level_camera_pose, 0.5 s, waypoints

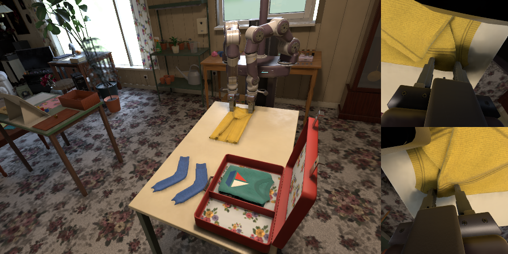R 226 750 1371, 0 100 0, -44 1 -90, 44. L 349 751 1318, 1 100 0, 45 0 89, 44. Base. Camera 770, -6 54 84, 99 11 0
R557688593500600500456501410044 L587688579501600500545500589044 B500500500

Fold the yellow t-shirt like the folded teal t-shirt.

R557689593500600501457501410044 L587689579501600500545500589044
